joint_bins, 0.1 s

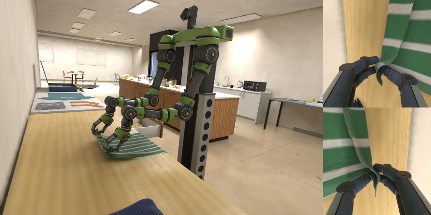R joints -9 14 83 -1 -90 9, 667 -148 864, 73 0 -68, 68 0 73, 0, tips 0 -7 143, 12 1 145, -12 1 145. L joints -7 14 83 -1 -90 7, 667 159 864, 73 0 -68, -68 0 -73, 0, tips 0 4 142, 12 -5 144, -12 -5 145. Torso joints 675. Base. Camera 917 1040 1309, -54 -82 -21, -84 53 7

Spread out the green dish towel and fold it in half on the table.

129 134 117 128 137 127 0 128 128 128 128 128 128 128 128 128 129 133 119 128 136 126 0 128 128 128 128 128 128 128 128 128 128 128 128 128
